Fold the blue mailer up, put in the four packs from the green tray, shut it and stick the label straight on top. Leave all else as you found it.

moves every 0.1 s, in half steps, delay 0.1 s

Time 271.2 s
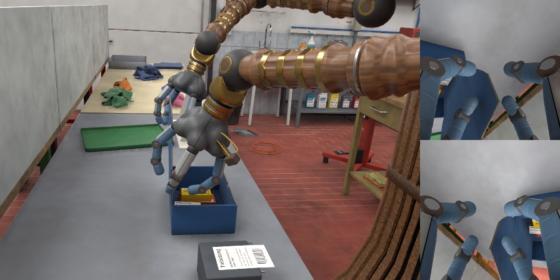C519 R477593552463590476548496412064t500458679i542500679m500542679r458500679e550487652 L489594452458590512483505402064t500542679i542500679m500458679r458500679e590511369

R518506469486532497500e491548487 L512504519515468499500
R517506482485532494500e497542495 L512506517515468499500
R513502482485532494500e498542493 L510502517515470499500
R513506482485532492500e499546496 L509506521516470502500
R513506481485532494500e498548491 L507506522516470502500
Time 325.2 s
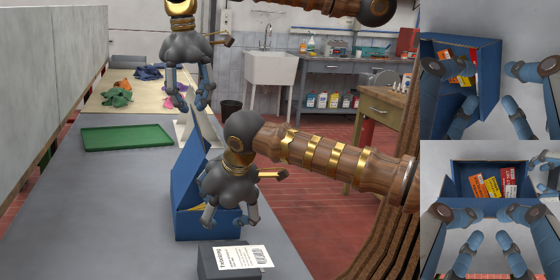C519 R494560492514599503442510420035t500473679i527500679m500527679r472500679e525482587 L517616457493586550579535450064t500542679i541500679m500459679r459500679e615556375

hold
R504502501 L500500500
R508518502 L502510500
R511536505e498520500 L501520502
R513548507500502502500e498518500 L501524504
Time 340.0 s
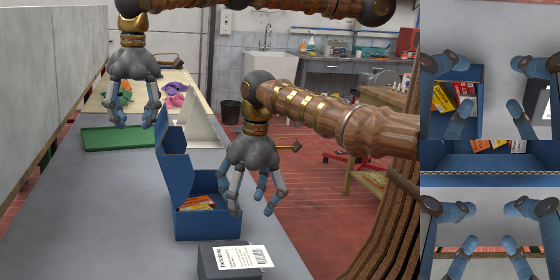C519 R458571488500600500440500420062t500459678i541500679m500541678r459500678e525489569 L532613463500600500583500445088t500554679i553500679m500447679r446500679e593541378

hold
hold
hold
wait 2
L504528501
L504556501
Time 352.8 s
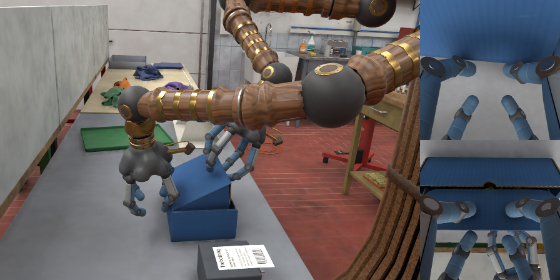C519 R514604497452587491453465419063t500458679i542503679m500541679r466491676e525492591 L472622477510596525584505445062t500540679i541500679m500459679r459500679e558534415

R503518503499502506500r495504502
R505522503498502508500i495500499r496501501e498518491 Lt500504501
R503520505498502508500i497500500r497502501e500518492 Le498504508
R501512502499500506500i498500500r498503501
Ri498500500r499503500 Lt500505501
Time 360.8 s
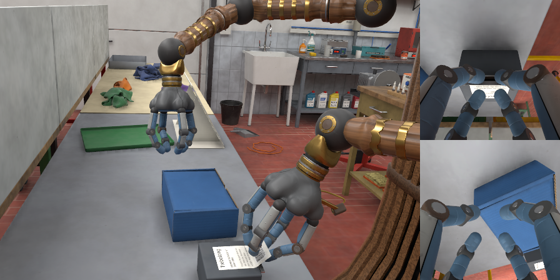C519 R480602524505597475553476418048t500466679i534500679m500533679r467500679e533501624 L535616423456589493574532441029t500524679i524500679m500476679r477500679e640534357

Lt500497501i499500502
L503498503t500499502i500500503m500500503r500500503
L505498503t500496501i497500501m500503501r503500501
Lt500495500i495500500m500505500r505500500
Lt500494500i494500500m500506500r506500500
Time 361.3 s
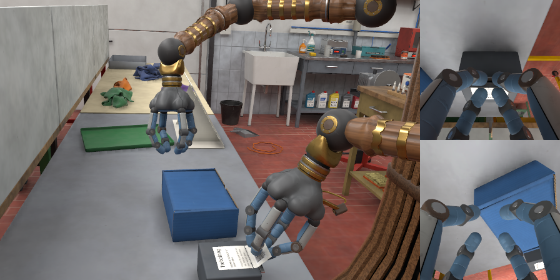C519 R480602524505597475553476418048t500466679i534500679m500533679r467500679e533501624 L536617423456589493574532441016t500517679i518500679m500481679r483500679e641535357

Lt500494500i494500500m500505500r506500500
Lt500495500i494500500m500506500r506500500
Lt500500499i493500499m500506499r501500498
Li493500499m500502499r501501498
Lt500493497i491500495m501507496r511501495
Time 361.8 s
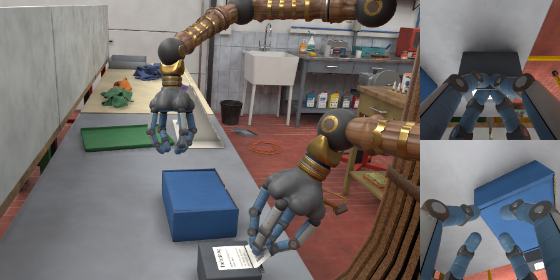C519 R480602524505597475553476418048t500466679i534500679m500533679r467500679e533501624 L536616423456589493574532441006t500513680i512500681m499487680r487499680e641534357

Lt500488494i486500490m501514491r518500491
Lt500486493i483500488m501517490r520500489
Lt500489494i485500490m500515491r517501490
Lt500489494i483500490m500516490r518501490
Lt500488494i482501489m500518489r520501489
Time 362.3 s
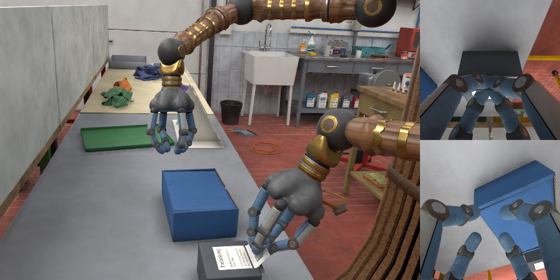C519 R480602524505597475553476418048t500466679i534500679m500533679r467500679e533501624 L536616423455589493574532441003t500510679i511499679m500488679r489499680e641535357

Lt500488493i481501488r520501488
hold
Lr520502487
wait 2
L501486502
L500470502
L498458501t500490494i483500490m499515491r517502490
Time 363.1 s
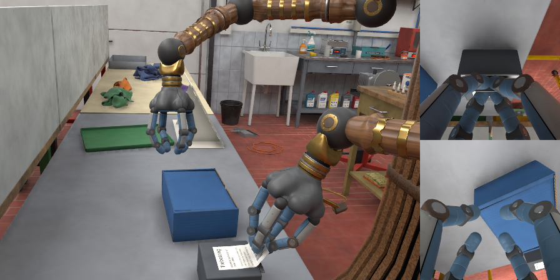C519 R480602524505597475553476418048t500466679i534500679m500533679r467500679e533501624 L536615423455589493574532441002t500509679i511499679m500488679r489499679e641534357

L494456501t500491495i485500491m498513492r515502491
L488452499t500492496i486500492m498513493r515502492e477468492
L485448501
L484446500m498513492
L484442498
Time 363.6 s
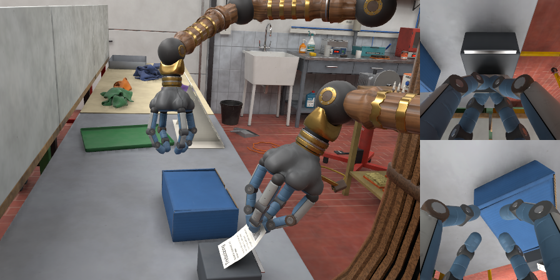C519 R480602524505597475553476418048t500466679i534500679m500533679r467500679e533501624 L533603423456589493574532441002t500510679i511499679m500488679r489499680e637526354

L488430499
L494424501
L498448501t500491494i485500491m500514492r516501490
Lt500490494i483500490m500516491r518501489
Lt500491495i485500491m500514492r516502490
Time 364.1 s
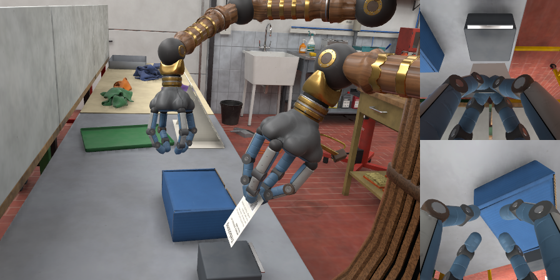C519 R480602524505597475553476418048t500466679i534500679m500533679r467500679e533501624 L530586422456589493574532441002t500509679i511499679m500488679r489499680e634517353

Li486500491m500513492r515502491
L500500508
L487502546499498504500e450514512
L471506585498498508500e408532529
L463510602498498510500i484500490m500515491r517502490e391542543
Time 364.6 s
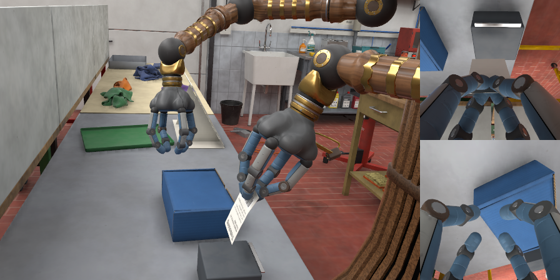C519 R480602524505597475553476418048t500466679i534500679m500533679r467500679e533501624 L528587428454588492574533441002t500509679i511499679m500488679r489499680e630519354

L462510606498498510500t501492495i486500491m500513492r515502491e388544553
L462508604498498510500t501491495i485500491m500514492r516502491e391542560
L464508602498498510500t501492495r515502491e395540567
L466510603498498510500i486500492e400538572
L464510602498498510500e405534577
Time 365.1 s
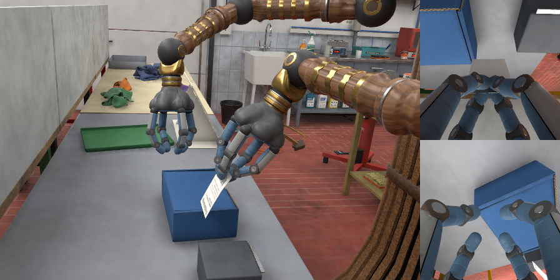C519 R480602524505597475553476418048t500466679i534500679m500533679r467500679e533501624 L516590456447584489572538442002t500509679i511499679m500488679r489499680e601530368

L464510602498498510500t501490495i484500491m500515492r517502490e410532583
L464508602500498510500t501491495i485500491m500514492r516502491e417528585
L463508600500498510500t501490495i483500490m500516491r518502490e422524592
L466508597498498510500t501489493i481500488m500518489r519503488e430522590
L472508582498498510500t501488493i480500488r520503487e446518577
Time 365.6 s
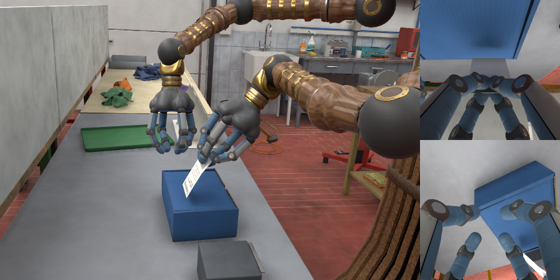C519 R480602524505597475553476418048t500466679i534500679m500533679r467500679e533501624 L505593484441579486570543443002t500510679i511499679m500488679r490499680e576538391

L479504559t501488493e463510557
L490500531501500504500t501488493i481500488
Lt501490494i484500489m499516490r517503489
Lt501491495i485500491m499514491r516503490
Lt501492496i486500492m499513492r515503491
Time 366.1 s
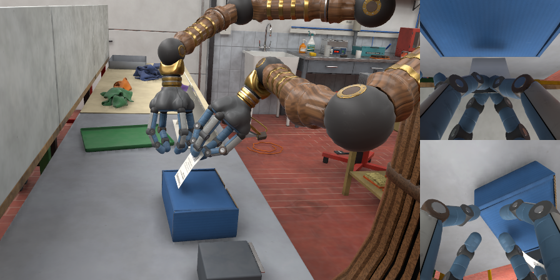C519 R480602525505597475553476418048t500466679i534500679m500533679r467500679e533501624 L501594495438577485569545443002t500509679i511499679m500488679r490499679e567541404

L502500499t501492495
Lt501492495
R502498499 L502500499
R503498497
hold
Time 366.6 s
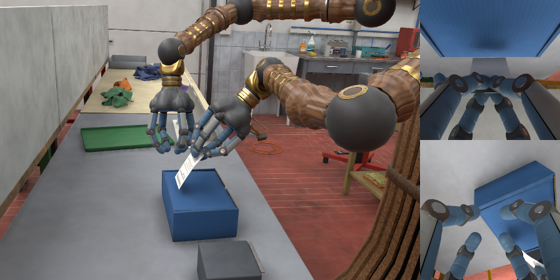C519 R480602525505597475553476418048t500466679i534500679m500533679r467500679e533501624 L501594495438577486569545443002t500510679i511499679m500488679r489499679e568541404

L502498499
hold
hold
L502508499
L503518497
L505520497500500502500
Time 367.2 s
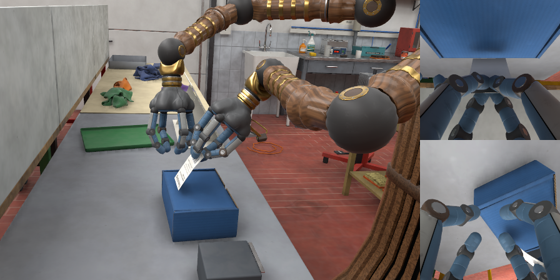C519 R480602524505597475553476418048t500466679i534500679m500533679r467500679e533501624 L501596495438577486569545443002t500510679i511499679m500488679r489499679e568541404

L506520499499500504500
L512522503498500508500
R501500494502498500500 L519524505497500512500
R508506467506488508500 L528528505496500516500e507516506
R514512435513478515500 L532532506498500518500e507518506
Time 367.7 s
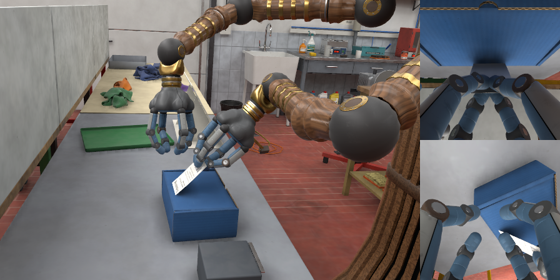C519 R480603524505597475553476419048t500466679i534500679m500533679r467500679e533501623 L503601495434573484566548442002t500510679i511499679m500488679r489499679e570545404

R518514420516474518500 L532540504498500518500
R516514417516472520500 L528544503496500517500t501492496r515503491
R517514422516472520500e476490404 L522544503496500517500
R517514424516474520500e482488405 L516542504497500514500
R517514424516474520500e486494400 L510526502498500508500
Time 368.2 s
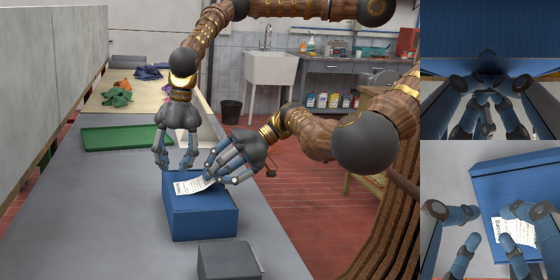C519 R483607502492599490575499434048t500466679i534500679m500533679r467500679e526498602 L510613496422559482557557441002t500510679i511499679m500488679r489499679e572552407

R517514430514474518500e491498409
R512510458510484511500 Lt501492495m500513492r515504491
Lt501492495
Lt501492495
Lt501492496
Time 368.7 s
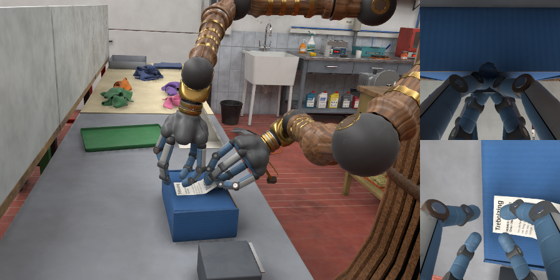C519 R486610491483599497584512447048t500466679i534500679m500534679r467500679e524496584 L510615496420558482555558440002t500510679i511499679m500488678r489500679e573553408

R502498500
hold
hold
L501496502
hold
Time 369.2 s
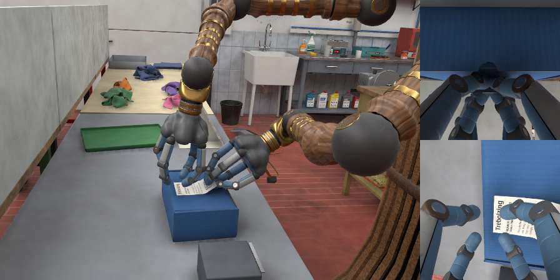C519 R486610491483599497584512447048t500466679i534500679m500534679r467500679e524496584 L510615496420558482556558440002t500510679i511499679m500488678r489500679e573553408

hold
hold
R503512503 Lt501492495i485500491m500513493
R503524503 Lt501492495
R503528503 Lt501492495
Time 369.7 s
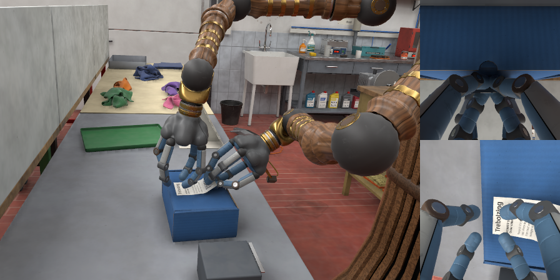C519 R486611491483599497584512446048t500466679i534500679m500534679r467500679e524497584 L510615496420558482556558440002t500510679i511499679m500488678r489500679e573553408

R502526500 Lt501491495
R502526500 Lt501491496m500512493
R501532502 L502500500t501491496
R499532504m500503502 Lt501490495i483499490m500514492r517504490
Ri504504503 Lt501492496i487500492m500512493r514503492
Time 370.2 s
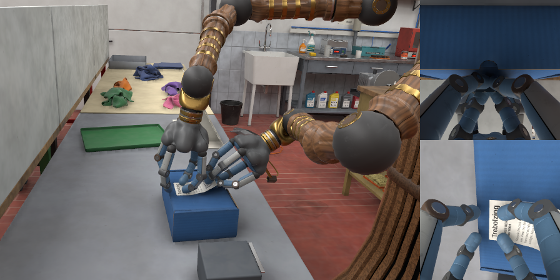C519 R486616491484599497584511447045t500466679i531497676m498530676r467500679e524501583 L510615497420557482555558440002t500510679i511499679m500489679r489500680e573553408

Ri505505504m502505504 L502498500t500498499i495500498m500504498r505501498
Rm503506505 L502496500t500501500i501500500m500499500r499500500
Ri506506505m503507505 L502494500t500502500m500499500r499500500
Ri507507506m504508506 L502494500t500502499i502500499m500498499r498500499
L502494500t500503499i503500499m500498499r498501499
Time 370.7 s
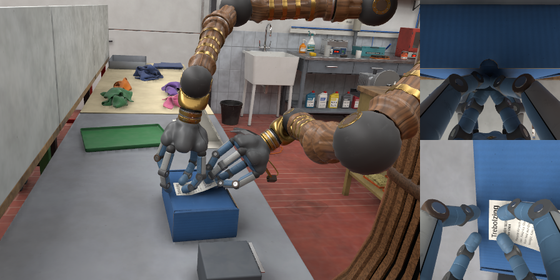C519 R486616491485599497584511447045t500466679i531497676m498530676r467500679e524502583 L510614497420557482555558440006t500511679i512500680m500487679r487499680e573553408

Ri508508506m504509506 L502494500t500507500i507499500m500495500r494501500
Ri509508505 L504494501t500511500i511499500m500492500r490501499
Rm504509505 L506494499t500512501i512499501m500495501r493500500
Ri509507505m504509505 L512494501t500512502i513498502
Ri509507505m503510505 L522494503i513495503m500499500r499500500
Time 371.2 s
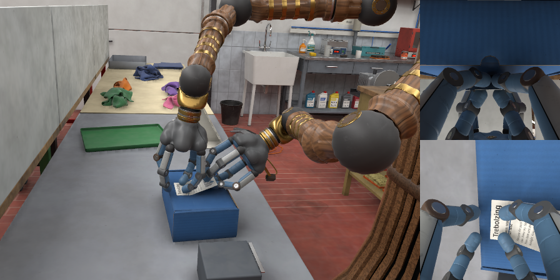C519 R486615491486599497584510447046t500466679i532500678m500532678r467500679e524501583 L509614497420557482555558440019t500518677i517503677m500480679r479500679e573552408

Ri509506505 L528494503t500506501i504498501
Ri510504505 L534496504t500500499i499500499m500503499r502500499
L543496509t500491496i490501496m500510496r509500496
Rm501510505 L551498510t500485493i484501492m500516492r515500492e500514508
Re499514494 L563498513t500483492i483500492m500516491r516500491e499518512
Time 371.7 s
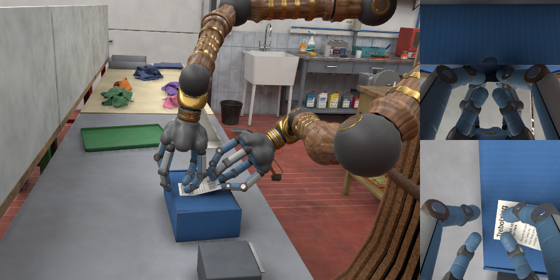C519 R487615490487599497584509447050t500466679i534507679m504535679r467500679e524501583 L514613497419556482554559440021t500526680i521500677m500485677r484500677e574553408

Ri507499504m498506504 L568494515501500494500m500510494r510500494
Ri505495504m496503504 L564484493505502487500t500492495i492503496m499502499r503498499
Ri503491503m494501503 L554474466508504477500t500499498i500504499m499492503r493497503
Ri504490503m492501503 L543470449511504474500t500506500i507504502m499483505r485497505
R490532506i505489504m493503503 L523472442510504476500t500506502i506504503m499486505r487498505e539454415
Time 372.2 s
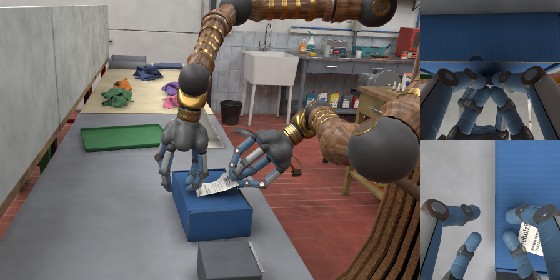C519 R487615490488599497584508447050t500466679i535511679m507536679r467500679e524501582 L528610493425565487558555441012t500519677i519497676m501488675r487501675e577553402

R482508506501500502500i505489504m492504503 L514474442510504476500t500510502i511503503m499486503r487500503e540448419
R482486506504500491500i505488503m491504503 L509470445510504478500t500507502m499494502r494500502e544448422
R517484508504500484500i504489502m490502502 L509464447509504480500t500511502i514499502m500492501r493500501e547448427
R555492511504500484500i498496499m497498499 L513458448511504482500m500497500r497500500e550444432
R547506511502500492500i496502497m502496497 L517454449510502484500t500513501i517495503m500493500r494500500
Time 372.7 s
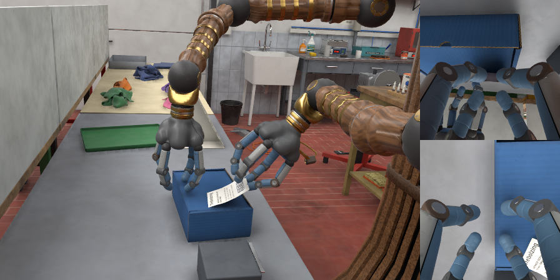C519 R488614492498600500585502447052t500466679i539496682m496538682r467500679e524501582 L531603478440580497566548443037t500528678i525505677m500472679r472500679e589540380

R519514507i495504497 L512456450508502483500t500511502i515495504m500497500r497500500
R503518503 L506458450508504483500t500515502i521494504m500494500r493500500
R500518502i499502499 L502460449508504483500t500514502i520493504r496500500
L504460450508502483500i520492502m500494500r494500500
L504460450510502484500t500499500i511495500m500494500r495500500e548438462
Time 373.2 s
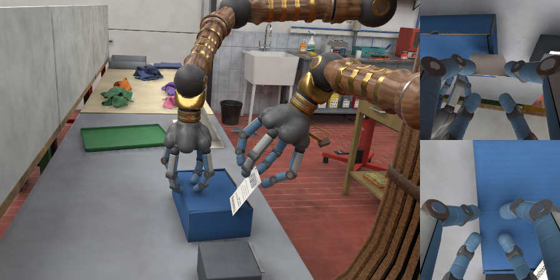C519 R493616492500600500585500447048t500466679i535499679m500534679r467500679e524503582 L534591464452588506572543445059t500544679i545500680m500465679r465500679e603525365

R499492504i499502500 L504460450510502484500t500498500i508496499m500494500r494500500
R503478505m501500501 L503462453508504485500t500498500i502499499
R525480508i499500500e500480510 L505474472504502491500i498500499
R547492511m500499500 Li495502499
R537508509 L501498502500500500500t500497499i500503499m500502499r502500499
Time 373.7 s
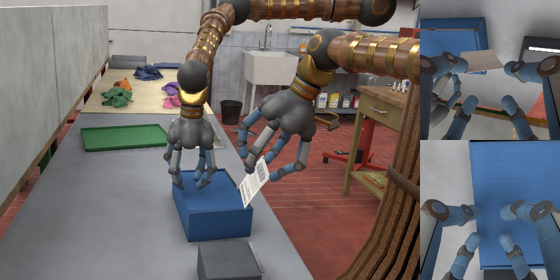C519 R496613493500600500585500447048t500466679i534500679m500534679r467500679e524500584 L536582453463592513575538446065t500542679i553496679m500458679r458500679e616511356

R513518505 Lt500493497i493503497m500509497r509500497
R500520502 Lt500489496i486502496m500514495r515500495
R500516500 Lt500490496i484501495m500515494r515500494
R504512501 Lt500493498i489501498m500510497r510500497
R504508501r498500501 Lt500498500i498500500m500502500r502500500
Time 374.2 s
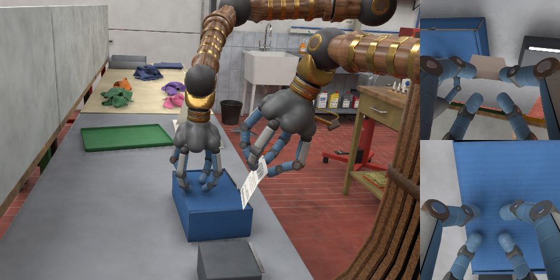C519 R499616494499600500584501446047t500467679i533500679m500533679r468500678e524501585 L535582454463592513575538446039t500531675i538500674m500473673r473500673e616511356

R504494501r498500501 Lt500502502i503500503m500496503r497500503
R506480501m500501500 L501500502i505500502m500495503r495500503
R525478506r499500500e500484510 Lt500502502i505500502m500495503r495500503
R546490513e500488510 Lt500502501r496500502
R536506511e501504506 Li503500502m500497502
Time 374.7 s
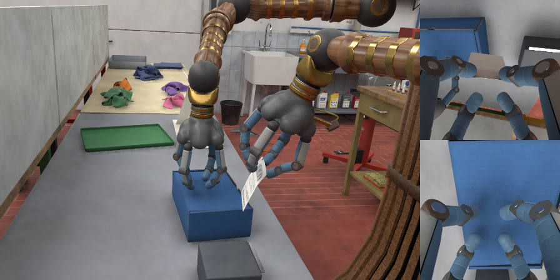C519 R502613495499600500585501447048t500466679i533500679m500534679r466500679e524499587 L535583453463592513575538446044t500532677i541500677m500469676r470500677e616511356

R513518505e500516492 Lt500501501r498500501
R501524502 Lt500501501i502500501m500498501r498500501
R500518500
R501512502
R501508502
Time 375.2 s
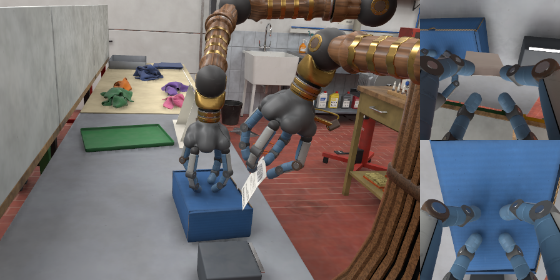C519 R505616495499600500584501446047t500467678i533500679m500534679r467501678e525500587 L536583454463592513575538446048t500534678i544500678m500467678r467500678e616511356

R501494502r499499501 Li501500500
R501478502t500498501
R501478502t500499500
R503488503
hold
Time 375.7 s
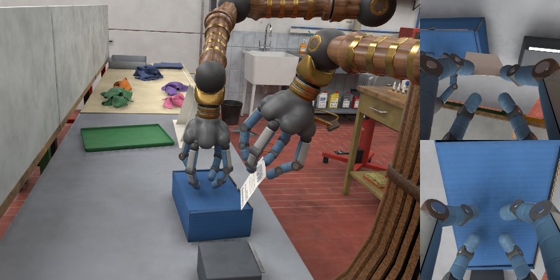C519 R505613495500600500585500447049t500466679i533500679m500534679r466500679e524499588 L535583453463592513575538446048t500534678i545500679m500467678r467500678e616511356

hold
Rt500501500
hold
R501498502 L501500502
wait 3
R503478513498502500500t500499500i501500500
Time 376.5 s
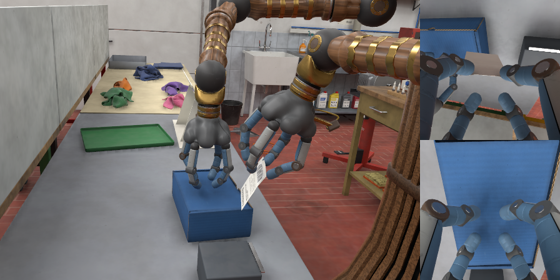C519 R505613495500600500585500447048t500467679i533500679m500534679r466500679e524499588 L535583453463592513575538446048t500534678i545500679m500467678r467500678e616511356

R506458526496506501500t500497500i503500500m500502500r498500500e502472533
R509456556491514502500e508468570
R517466582487520501500m500502500e519478608 L503498505
R517472597484524500500t500497500i503500501m500504500r497500500e529482625
R517474599484526500500m500503500e537486625
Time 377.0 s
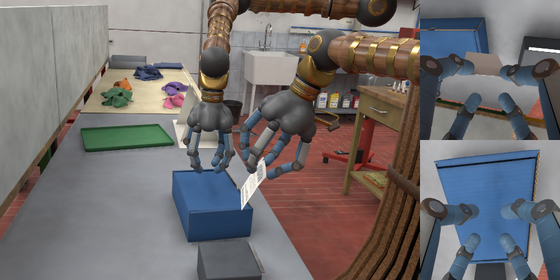C519 R507605506498600494579498439052t500464679i536500679m500536679r464500679e527492604 L535583453463592513575538446048t500534678i545500679m500467678r467500678e616511356

R517474599484524500500t500496500i505500500m500505500r495500500e547490621
R518472595484524500500t500498500i503500500m500502500r498500500e555492619
R520472595485524501500t500496500i505500500m500505500r495500500e563492614
R518472595485524501500t500498500i502500500m500502500r498500500e570490610
R519476597484524500500t500495500i505500500m500505500r495500500e582496611
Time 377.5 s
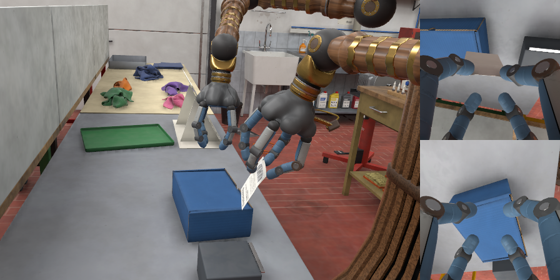C519 R511598530494598481564489424061t500460679i540500679m500540679r460500679e541487639 L536583454463592513575538446048t500534678i545500679m500467678r467500678e616511356

R517476591484524500500e583498597
R511484554
R504494517498504500500
hold
hold
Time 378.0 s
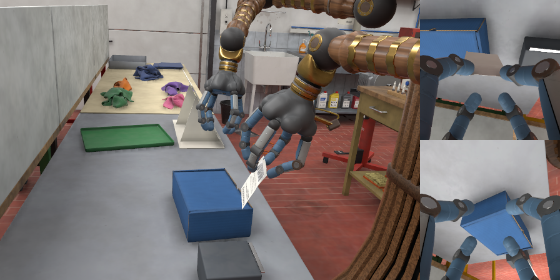C519 R514592550489595471550480416071t500454679i545500679m500545679r455500679e558485660 L536583454463592513575538446048t500534678i545500679m500467678r467500678e616511356

hold
hold
R506498501
L504496501
hold
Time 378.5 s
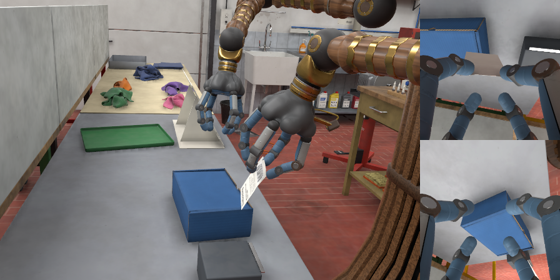C519 R514592549489595471550480415071t500454679i546500679m500546679r455500679e557485660 L535583454463592513575538446048t500534678i545500679m500467678r467500678e616511356

hold
hold
R491504487500496498500t500502499i497500499m500497499r503500499 L487502528495494505500
R478510474503492497500t500505499i492500498m500493498r508500498 L472506555489488510500
R470512470503492497500t500505500i495500500m500495500r504500500 L463508565487488511500
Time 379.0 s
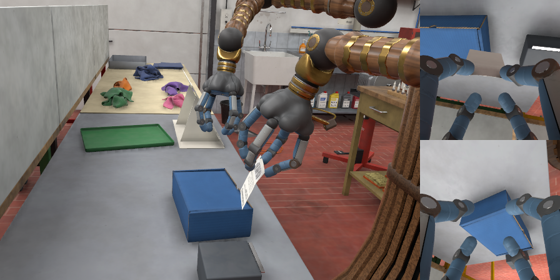C519 R513593547491595471551480416069t500455678i544500679m500544679r456500679e556486658 L534583458460591509576538447048t500534678i545500679m500467678r467500678e612512358

R470512472503492497500t500502499i497500499m500497499r503500499 L463508565487488511500e391520566
R474510473502492499500t500500501i500500501m500501501r500500501 L467506566488486514500e396520573
R476510471502490499500t500504501i496500501m500497501r504500501 L470506565488486514500e400520578
R477510470504490499500t500503501i497500501r503500501 L470506565486486513500
R473510469504492499500t500505500i495500500m500496500r505500500 L466506564486488513500
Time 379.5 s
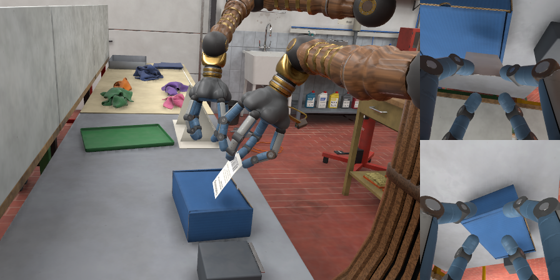C519 R505597539496596474558481421059t500461679i539500679m500540679r461500679e547489648 L523585475451587493578541453048t500534678i545500679m500467678r467500678e583518376

R472510471502492499500t500506500i495500500m500494500r505500500 L466508564486488513500
R472510471503492497500t500502499i497500499m500497499r503500499 L466508564488486514500e424514599
R472510471503492497500t500505498i492500497m500492497r508500497 L466506564488486514500e430508600
R475510469502492499500t500505500i496500500m500496500r505500500 L469506558489488512500
R475510469502492499500t500503501i497500501e473514450 L483504535492494506500
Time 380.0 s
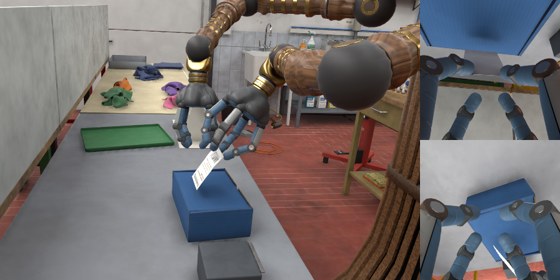C519 R497600532501597476563481425048t500466678i533500678m500533678r467500678e539493636 L513587490444580478579544457048t500534678i545500679m500467678r467500678e561523402

R475510469504492499500t500503501i498500501m500498501r502500501 L497500512497498503500
R473510467504492499500t500505500i496500500m500496500r504500500
R475508467502492499500i495500500m500495500r505500500
R486504482t500504500m500496500
Rt500502499i498500499m500498499r503500499
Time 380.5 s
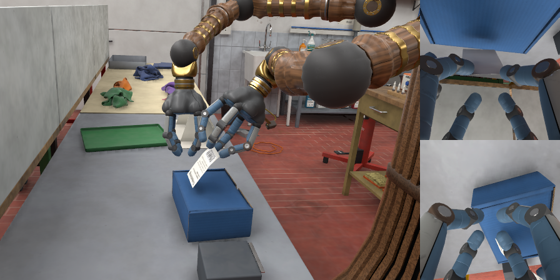C519 R489603523506598480569481430033t500474679i526500679m500527679r474500679e533497624 L510588494442577474579545458048t500534678i545500679m500467678r467500678e557524410

Rt500505498i493500497m500493497r507500497
Rt500500501i499500500m500499500r500500501
Rt500499501i501500501r498500501 L502498499
Rm500502502
R500500498 L501500496
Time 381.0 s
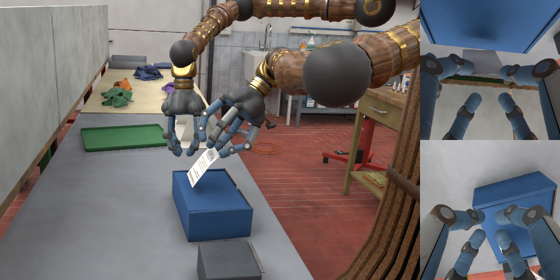C519 R489604523505598479569482430029t500476679i524500678m500524678r476500679e533498624 L510588494442577474579545458048t500534678i545500679m500467678r467500678e557524410

R501500496 L499500496
R501498496
hold
L502498499
hold
